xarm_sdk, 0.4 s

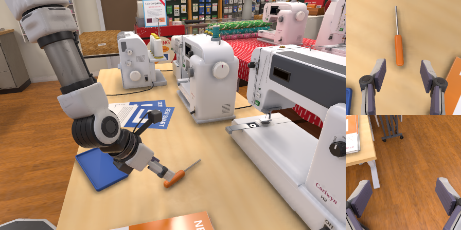R 591 -299 204, 70 39 -60, 50 -87 2, 96. L 626 353 81, 20 58 -79, 94 -33 0, 55. Camera 905 5 462, -50 74 -46, 84 54 -4
right.set_servo_cartesian([590.6, -299.2, 203.6, 178.3, -53.4, 31.4])
right.set_gripper_position(850)
left.set_servo_cartesian([625.7, 353.2, 80.8, -179.7, -38.0, 70.6])
left.set_gripper_position(491)

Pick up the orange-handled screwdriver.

right.set_servo_cartesian([590.4, -298.9, 203.8, 178.2, -53.5, 31.5])
left.set_servo_cartesian([622.0, 352.1, 78.2, -179.8, -40.1, 77.1])
left.set_gripper_position(496)
